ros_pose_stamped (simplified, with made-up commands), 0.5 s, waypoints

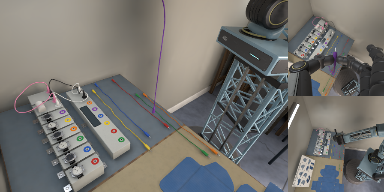R 615 113 553, 41 -43 -81, -56 -82 15, 4, tips 0 -16 159, 30 92 177, 0 11 161, -30 93 177. Base. Camera 756 662 612, -22 -76 -61, -97 21 9
pose: {position: {x: 0.6154, y: 0.1127, z: 0.5533}, orientation: {x: 0.914, y: -0.260, z: 0.269, w: 0.156}}
gripper: {position: 0.0037}
thumb: {thumb_x: 0.0000, thumb_y: -0.0164, thumb_z: 0.1585}
index: {index_x: 0.0303, index_y: 0.0924, index_z: 0.1772}
middle: {middle_x: 0.0000, middle_y: 0.0106, middle_z: 0.1610}
ring: {ring_x: -0.0303, ring_y: 0.0926, ring_z: 0.1772}
base: {forward: 0.0000, left: 0.0000, turn_left: 0.000}

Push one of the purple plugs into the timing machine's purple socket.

pose: {position: {x: 0.5999, y: 0.0929, z: 0.5532}, orientation: {x: 0.914, y: -0.260, z: 0.267, w: 0.158}}
gripper: {position: 0.0006}
thumb: {thumb_x: 0.0000, thumb_y: -0.0053, thumb_z: 0.1515}
index: {index_x: 0.0303, index_y: 0.0936, index_z: 0.1765}
middle: {middle_x: 0.0000, middle_y: -0.0054, middle_z: 0.1509}
ring: {ring_x: -0.0303, ring_y: 0.0939, ring_z: 0.1765}
base: {forward: -0.0002, left: 0.0000, turn_left: 0.000}
